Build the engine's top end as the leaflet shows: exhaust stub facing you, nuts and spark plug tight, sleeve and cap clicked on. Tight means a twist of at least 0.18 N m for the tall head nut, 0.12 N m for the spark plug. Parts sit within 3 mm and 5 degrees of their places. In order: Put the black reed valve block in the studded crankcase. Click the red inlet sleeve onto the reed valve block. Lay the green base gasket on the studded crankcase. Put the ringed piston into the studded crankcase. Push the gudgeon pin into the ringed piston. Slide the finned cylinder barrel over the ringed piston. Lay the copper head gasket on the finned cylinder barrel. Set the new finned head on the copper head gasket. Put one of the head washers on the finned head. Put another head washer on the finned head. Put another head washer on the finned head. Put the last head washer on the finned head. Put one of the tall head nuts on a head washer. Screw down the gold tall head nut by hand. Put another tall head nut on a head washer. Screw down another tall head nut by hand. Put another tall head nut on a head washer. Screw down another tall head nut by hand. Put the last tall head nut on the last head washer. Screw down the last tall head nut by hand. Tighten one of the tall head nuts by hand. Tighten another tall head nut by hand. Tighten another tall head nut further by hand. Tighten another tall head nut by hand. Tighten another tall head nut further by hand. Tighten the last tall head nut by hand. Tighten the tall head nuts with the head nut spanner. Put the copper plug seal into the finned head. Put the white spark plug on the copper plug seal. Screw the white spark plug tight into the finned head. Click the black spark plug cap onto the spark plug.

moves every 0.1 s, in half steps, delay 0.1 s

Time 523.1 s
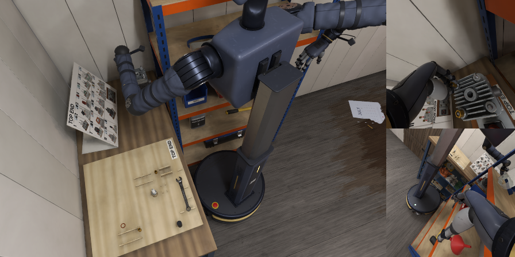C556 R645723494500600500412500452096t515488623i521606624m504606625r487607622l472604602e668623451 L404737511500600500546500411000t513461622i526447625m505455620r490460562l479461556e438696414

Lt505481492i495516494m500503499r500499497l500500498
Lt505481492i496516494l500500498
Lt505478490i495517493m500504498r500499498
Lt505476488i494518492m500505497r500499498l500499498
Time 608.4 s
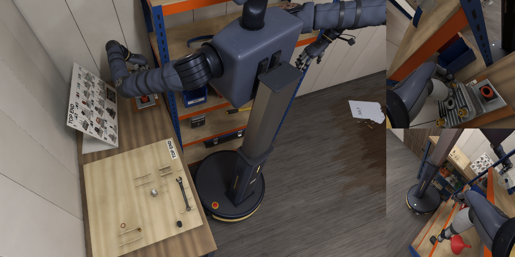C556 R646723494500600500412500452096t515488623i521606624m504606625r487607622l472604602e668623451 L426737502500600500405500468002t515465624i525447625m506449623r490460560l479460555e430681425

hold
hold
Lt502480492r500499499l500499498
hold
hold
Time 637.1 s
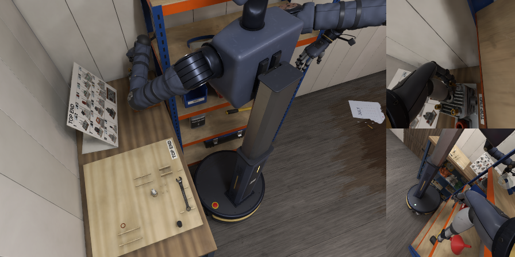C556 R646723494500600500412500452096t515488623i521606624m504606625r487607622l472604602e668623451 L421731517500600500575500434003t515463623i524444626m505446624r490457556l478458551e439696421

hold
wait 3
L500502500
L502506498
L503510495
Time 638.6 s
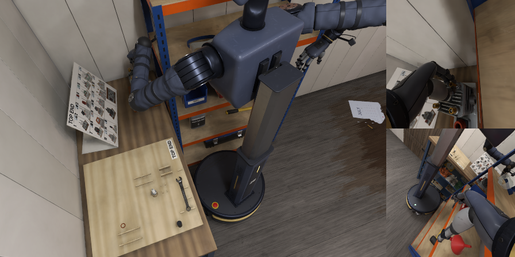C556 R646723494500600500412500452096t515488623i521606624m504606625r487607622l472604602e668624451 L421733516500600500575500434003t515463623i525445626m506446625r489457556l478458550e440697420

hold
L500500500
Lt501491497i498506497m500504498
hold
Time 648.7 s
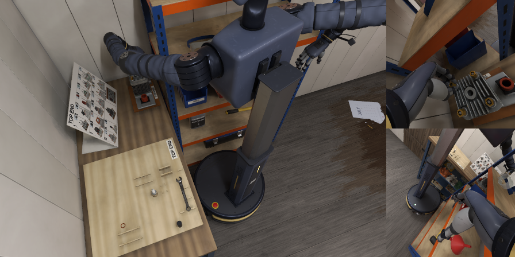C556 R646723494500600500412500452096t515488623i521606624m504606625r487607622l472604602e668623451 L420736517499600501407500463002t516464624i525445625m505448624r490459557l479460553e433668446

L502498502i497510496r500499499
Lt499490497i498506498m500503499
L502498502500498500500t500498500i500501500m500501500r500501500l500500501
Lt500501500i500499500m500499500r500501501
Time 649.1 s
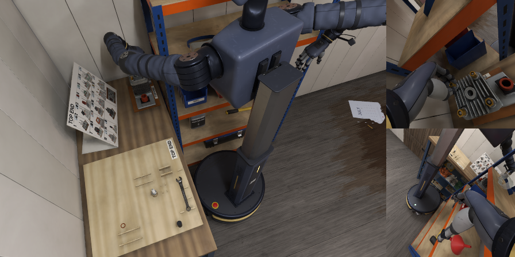C556 R646723494500600500412500452096t515488623i521606624m504606625r487607622l472604602e668623451 L420736517499600500407499463003t516465624i524445626m505448624r490458556l478459551e433668446

L500498502500498500500t500502500i500497500m500497500
L500500502500486500500t500503499i500496499m500496499
L500500500500454500500t500505499i500492499m500491500r500500501l500501501
L500502498500428500500t499510500i500488500m500487501r500501504l500500503e453508404
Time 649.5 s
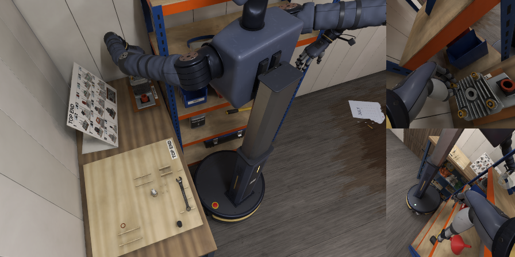C556 R646723494500600500412500452096t515488623i521606624m504606625r487607622l472604602e668623451 L421736518499600501408500461009t516468625i524442626m505446624r490459557l478459552e432669444

L499500496502416500500t499510500i500491500l501501505
L499500496502412498500t500503500m501494501r500500506l500501503
L500500498502418498500t500499500m501497500l500500502
L502500500502428500500r500499503l500500502
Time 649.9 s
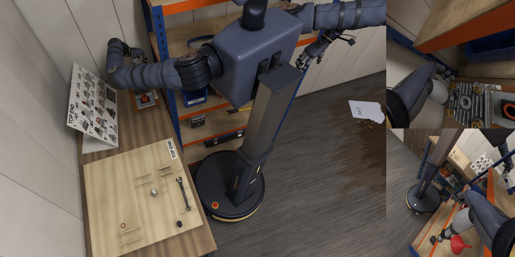C556 R645723493500600500412500452096t515488623i521606624m504606625r487607622l472604602e668624451 L420736517499600500448499415031t515478624i524431625m506433625r490460562l479460556e424670425

L502500502502434500500r500500502
L502500502502436500500e495496477
L502500500502434500500l500500501e506526480
L500500498500432500500e517552484
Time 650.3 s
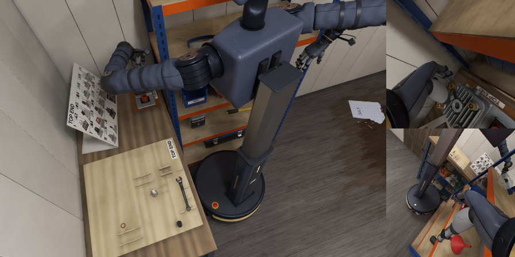C556 R646723494500600500412500452096t515488623i521606624m504606625r487607622l472604602e668623451 L421736518499600500496500400030t515476624i524431625m506431625r490460565l478460558e421667417

L498500500500424500500l501501501e528566496
L498500500500412500500
L498500500502424500500
L498498502502460502500
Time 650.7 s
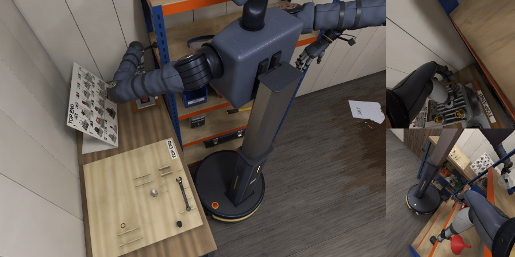C556 R646723493500600500412500452096t515488623i521606624m504606625r487607622l472604602e668623451 L421736517500600501551500414030t515476624i524431625m506431625r491460566l479461559e426679416

hold
hold
hold
hold
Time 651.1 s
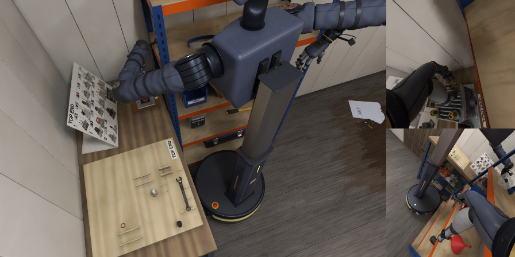C556 R646723494500600500412500452096t515488623i521606624m504606625r487607622l472604602e668623451 L421736518499600502565502424030t515476624i524431625m506431625r491460566l479461559e427681418

L500502498496500499500t500496500i500504500m500504500
L497502497t500495500m500505500
L498502498498500498500t500495500i499505500m500505500
Lt500496500i499505500m500505500
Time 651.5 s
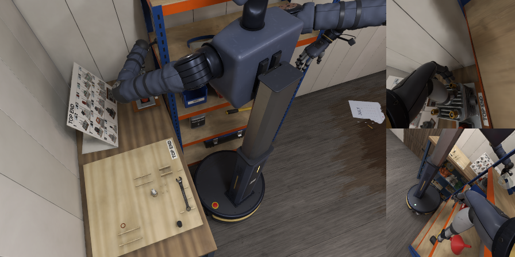C556 R646723494500600500412500452096t515488623i521606624m504606625r487607622l472604602e668623451 L420736517500600500565500424024t515473624i524434625m506434625r491460566l479461559e427681418

Lt500496500i500505500m500505500
L500500500500508500500t500496500i500505500m500505500
L500500500500542500500t500496500i500505500m500505500
L500500500498576500500t500498500i500505500m500505500
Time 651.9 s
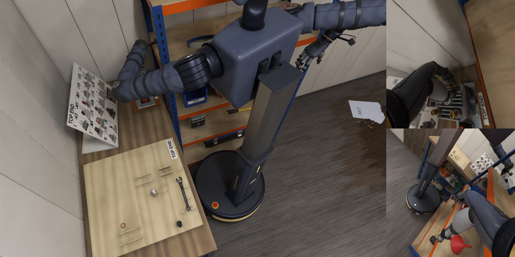C556 R646723494500600500412500452096t515488623i521606624m504606625r487607622l472604602e668623451 L420736517500600499563499423013t515468624i524440625m506440625r491460566l479461559e427681418

L498500500500584500500t500501500i500505500m500505500e478460486
L498500500502578498500t500499500i500502500m500501500
L498500500502572498500t500491498i499503499m500501499
L500500500500572500500t501485496i498506497m499504497r500500497l500500498
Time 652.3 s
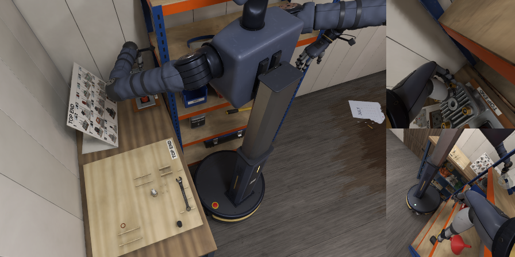C556 R646723494500600500412500452096t515488623i521606624m504606625r487607622l472604602e668623451 L420736517500600499512499401009t515468625i524443626m506445626r491460566l479461559e423674415

L502498500500574500500t501482494i498509496m499507496
L500498502502576500500r500500497l501500497
L501498504502584498500i498510496m500507497r500500497
L501498504500588498500i498509497l501500497
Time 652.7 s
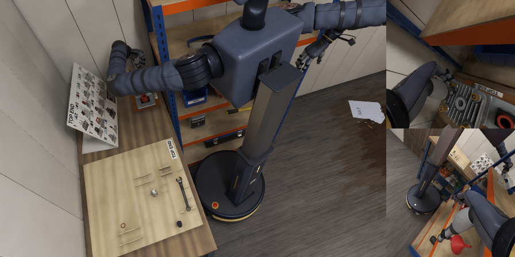C556 R646723494500600500412500452096t515488623i521606624m504606625r487607622l472604602e668623451 L420736517499600499458499409003t516464624i524444625m505446624r491460563l479461557e425674421

L503498503500588500500r499500497
L502498502500584500500
L504498501500560500500t499485494i498510496r500499497l500500498
L504498501500528500500
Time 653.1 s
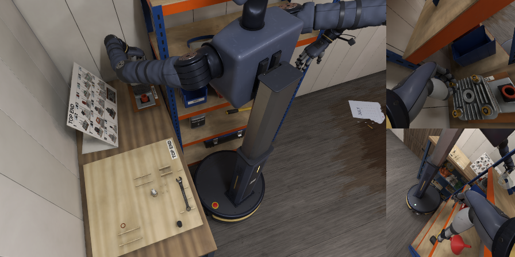C556 R646723494500600500412500452096t515488623i521606624m504606625r487607622l472604602e668623451 L420736517499600500412499452003t517463624i524444626m506447624r490460560l479461554e432672441

hold
Lt499483494i498508497m500504498r499499498l500499499
L502498500498500500500
Lt499484494
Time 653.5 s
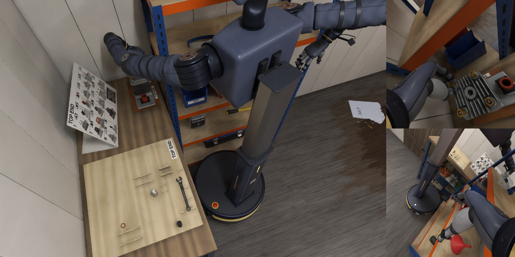C556 R645723494500600500412500452096t515488623i521606624m504606625r487607622l472604602e668623451 L420736517499600501407500463003t516464624i524445625m506448624r490459557l479461552e434670446

Lt499493498i499504499m500502499
L502498502500496500500t500501500i499500500m500501500r501500501l500501501
Lt500502500i500498500m500498500
L502498500t500502500i500497500m500497500
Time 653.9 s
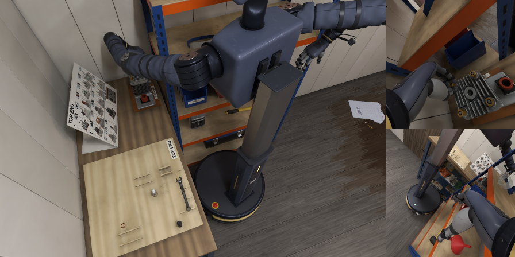C556 R646723494500600500412500452096t515488623i521606624m504606625r487607622l472604602e668623451 L420736518499600500407499462005t516466624i525444625m506447624r490459557l478460552e434670446

L500500500500478500500t500503500i500496500m500496500
L500500500500444500500t500508500i500491500m500488501r499501502l501500502e459518419
L499500496500422500500t499510500i500490500m500487501r499500504l501500503
L499500494502412498500t499506500r500501503l501501503
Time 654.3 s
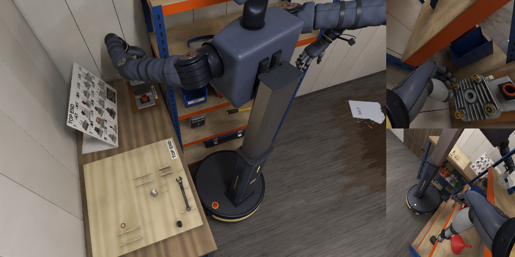C556 R646723494500600500412500452096t515488623i521606624m504606625r487607622l472604602e668623451 L421736518499600500417499445016t516471625i524439625m506441624r491459558l479461553e430672438

L499500496502410498500t499501500i499497500r500500502l500500502
L500500500502416500500r500500502l500500502e478492429
L503500503502422500500r500500502l500500502
L503500503502424500500r500500502e500516463
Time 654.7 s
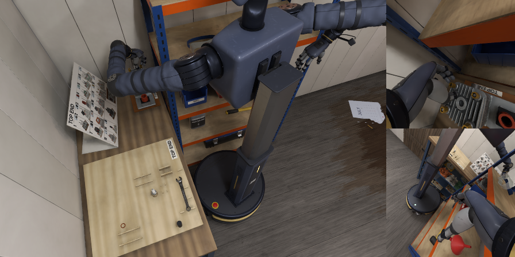C556 R646723493500600500412500452096t515488623i521606624m504606625r487607622l472604602e668623451 L420736517500600499467499406029t515476625i524432625m506432625r490459562l479461557e424673420

L502500502502424500500r500500502l500500502e518548471
L500500498502422500500r500500502e533568484
L498500498500416500500r500500502e537566502
L498502498500406498500
